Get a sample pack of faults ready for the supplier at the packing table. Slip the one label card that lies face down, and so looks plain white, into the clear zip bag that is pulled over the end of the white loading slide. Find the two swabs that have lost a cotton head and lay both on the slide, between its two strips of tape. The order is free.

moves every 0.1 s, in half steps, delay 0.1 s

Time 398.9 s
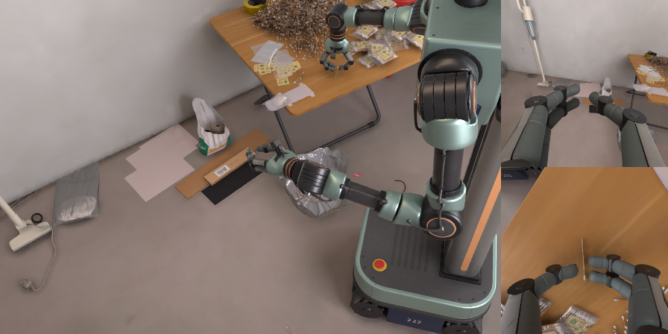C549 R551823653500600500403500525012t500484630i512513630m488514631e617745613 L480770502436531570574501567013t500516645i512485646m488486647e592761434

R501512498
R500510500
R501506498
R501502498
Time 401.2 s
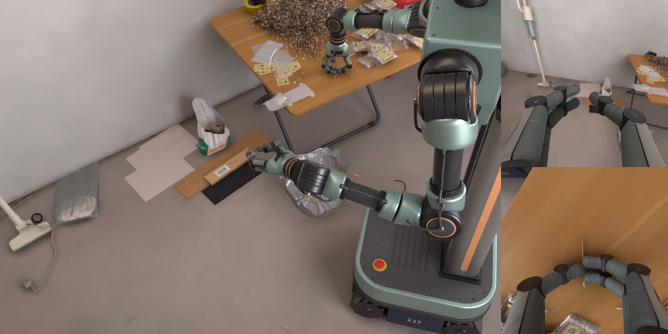C549 R551827653500600500403500524000t500493629i512506631m488505631e615746612 L480770502436531570574501567013t500516645i512485646m488486647e592761434

R464454470519522523500
R447448451528532535500
R431456440532542548500
R418472430525546549500
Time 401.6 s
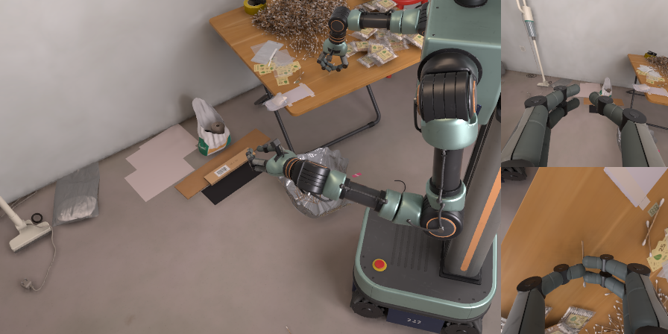C549 R544818648486598513409482537000t500493629i512506631m488505631e624747610 L480770502436531570574501567013t500516645i512485646m488486647e592761434

R412488429502548529500
R411502435480550507500
R417514443467546486500
R429524450459538472500
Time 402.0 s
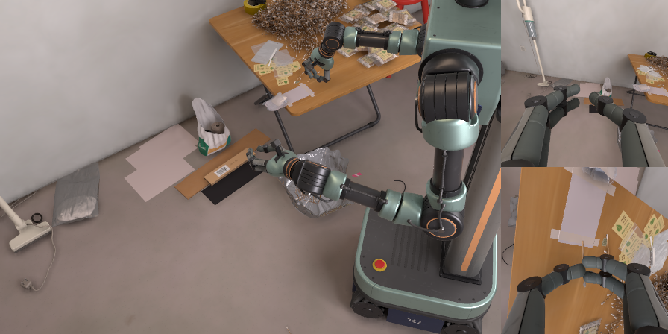C549 R526815633473593525434463565000t500493629i512506631m488505631e617756594 L480770501436531570574501567013t500516645i512485646m488486647e592761434

R442526457461532471500
R459530467473524475500
R475530479484514484500
R492524491492506493500
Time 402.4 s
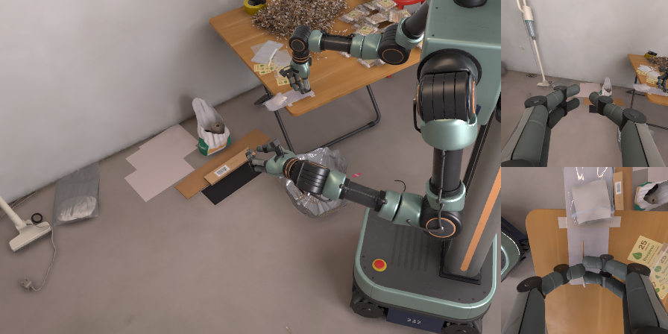C549 R513822623497600503448496585000t500493629i512506631m488505631e587751590 L480770502436531570574501567013t500516645i512485646m488486647e592761434

R502518497
R503512499
hold
hold
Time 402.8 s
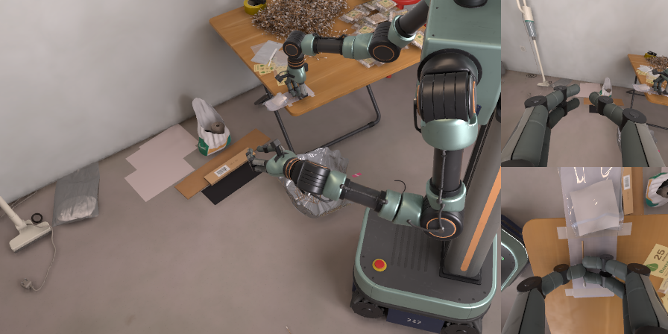C549 R512826622500600500451500587000t500493629i512506631m488505631e583749590 L480770502436531570574501567013t500516645i512485646m488486647e592761434

hold
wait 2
R503498502
hold
hold
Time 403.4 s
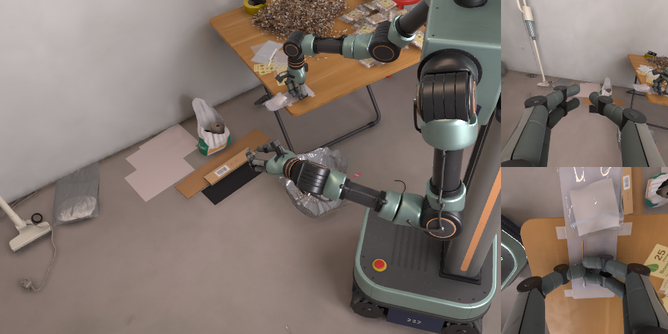C549 R512827622500600500450500587000t500493629i512506631m488505631e583749590 L480770501436531570574501567013t500516645i512485646m488486647e592761434

hold
Rt500501499i500499499m500499499
Rt500499500i500501500m500501500
Rt500498500i500502500m500502500
R500498500t500497500i500503500m500503500
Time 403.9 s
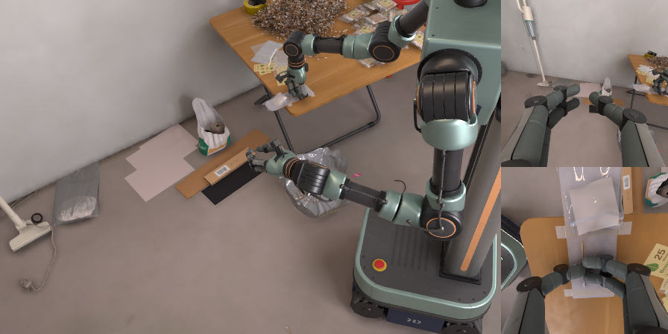C549 R512827622500600500450500587000t500492629i512506631m488506631e583749590 L480770502436531570574501567013t500516645i512485646m488486647e592761434

Rt500493500i500508500m500508500
hold
hold
hold
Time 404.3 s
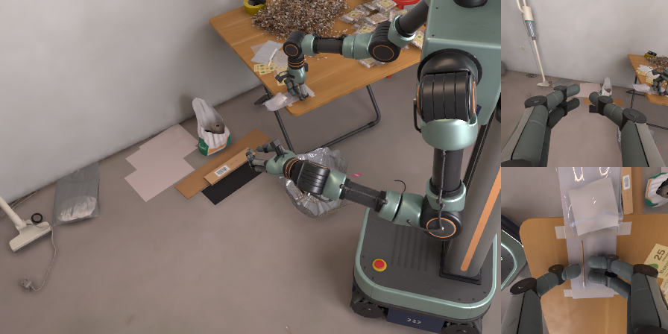C549 R512827623500600500450500587010t500486629i512513631m488513631e583749590 L480770502436531570574501567013t500516645i512485646m488486647e592761434

hold
hold
R503486502502502501500
R506466510502508501500
R514456531507522511500
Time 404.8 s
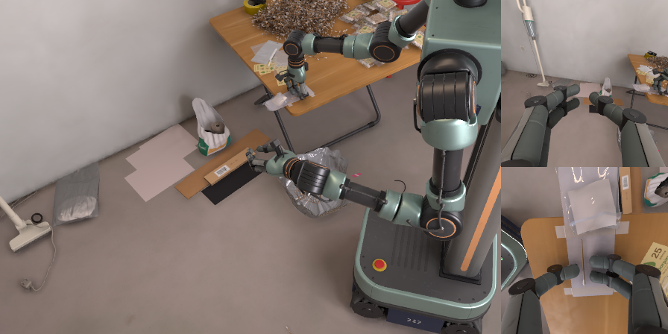C549 R512825623500600501452499588012t500485629i512514631m488514631e583749590 L480770502436531570574501567013t500516645i512485646m488486647e592761434

R524458555519540527500
R533466567525552537500
R534472573523556543500
R533482579516556544500
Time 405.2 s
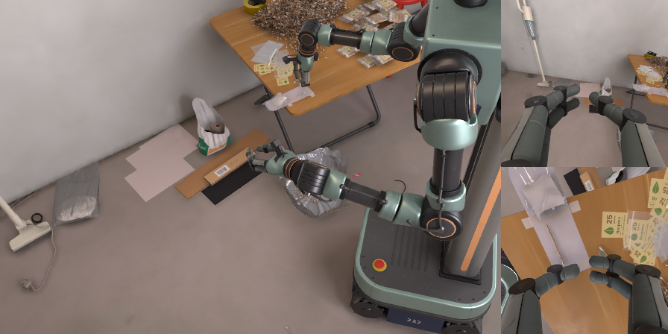C549 R517817636481597517483480597012t500485629i512514631m488514631e598753595 L480770502436531571574501567013t500516645i512485646m488486647e592761434

R533488583507558541500
R534492589494562531500
R537496593480562519500
R535498592470562504500
